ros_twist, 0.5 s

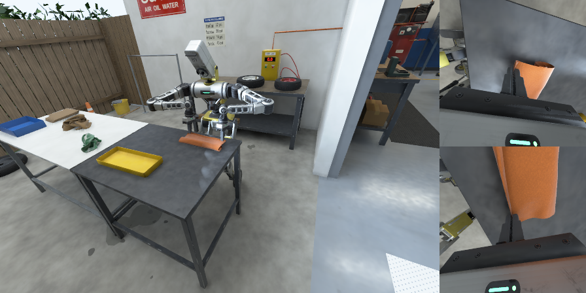R 302 -100 44, 20 -3 -98, 97 -16 20, 2. L 355 186 42, 19 -4 -98, 97 -16 20, 2. Base. Camera 1409 574 701, -78 -31 -54, -32 94 -7

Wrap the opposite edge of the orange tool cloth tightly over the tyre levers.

right_twist: {linear: {x: -0.009, y: 0.002, z: -0.038}, angular: {x: 0.00, y: -0.02, z: 0.00}}
right_gripper: {position: 0.018}
left_twist: {linear: {x: -0.007, y: 0.000, z: -0.035}, angular: {x: -0.01, y: 0.00, z: 0.00}}
left_gripper: {position: 0.018}
cmd_vel: {linear: {x: 0.000, y: 0.000}, angular: {z: 0.000}}
